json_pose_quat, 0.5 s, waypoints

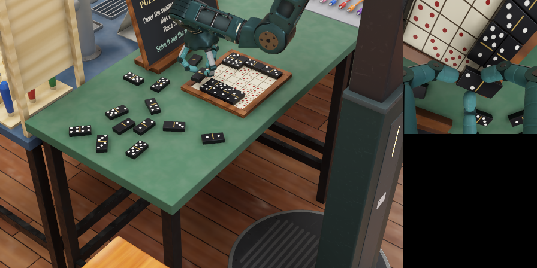R 427 10 43, -10 1 -100, -7 100 2, 34, tips 0 -25 136, 22 12 137, -22 13 137. Base. Camera -582 1295 1168, 48 -60 -64, -79 -62 0
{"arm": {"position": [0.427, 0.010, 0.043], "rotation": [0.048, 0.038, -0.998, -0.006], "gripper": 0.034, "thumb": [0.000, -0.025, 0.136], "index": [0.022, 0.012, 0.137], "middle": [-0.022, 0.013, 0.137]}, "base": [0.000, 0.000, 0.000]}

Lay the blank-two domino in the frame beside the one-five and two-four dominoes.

{"arm": {"position": [0.428, 0.007, 0.038], "rotation": [0.047, 0.003, -0.999, -0.002], "gripper": 0.018, "index": [0.018, 0.011, 0.136], "middle": [-0.019, 0.011, 0.136]}}
